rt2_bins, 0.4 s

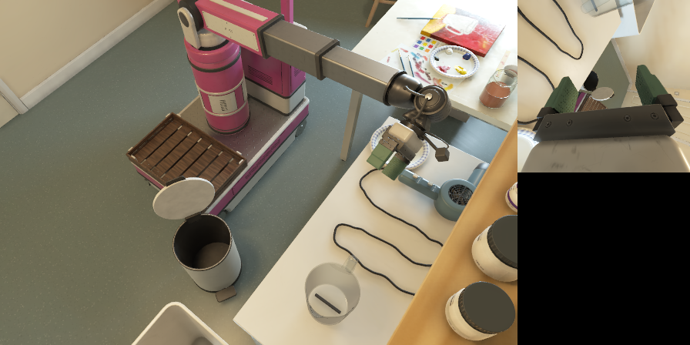R 241 900 996, 84 -11 -53, 48 -29 83, 94. Camera 775 1019 1792, -37 -38 -85, -62 78 -8

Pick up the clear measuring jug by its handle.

0 157 137 121 170 146 96 0
